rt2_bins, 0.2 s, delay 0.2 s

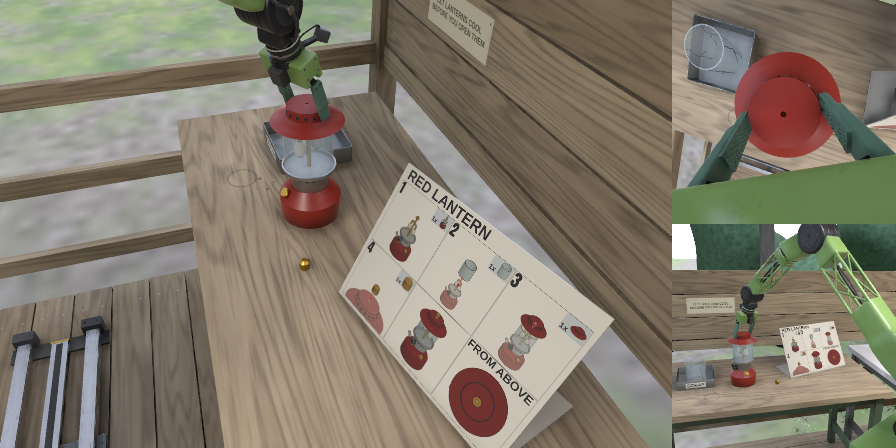R 986 86 277, 34 3 -94, 9 -100 0, 89. Camera 368 -642 800, 52 54 -66, 72 -69 0

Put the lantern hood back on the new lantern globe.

0 128 128 125 128 128 128 60
